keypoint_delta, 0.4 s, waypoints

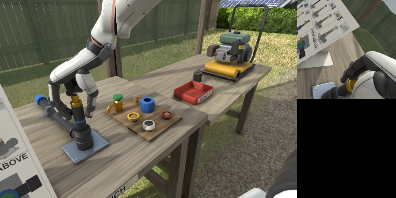R -210 289 451, -2 100 2, -100 -1 -3, 36, tips 21 37 176, 34 94 178, 9 96 178, -14 60 82, -31 58 74. Base. Camera 427, 0 48 88, 100 0 0

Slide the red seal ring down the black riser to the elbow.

R513424508517500500486500498t500492500i500509500m500508500r500499509l500498507 B500500500
